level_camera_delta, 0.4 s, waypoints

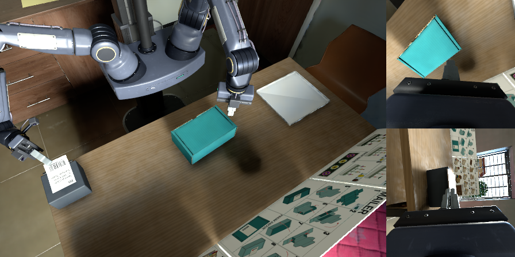R -486 764 336, 85 18 -49, 10 -98 -17, 0. L 147 667 492, 2 100 -2, 99 -2 -14, 0. Base. Camera 847, 2 85 53, 100 -2 0

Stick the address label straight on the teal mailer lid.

R491468516498500500501 L500500500500500500501 B500500500
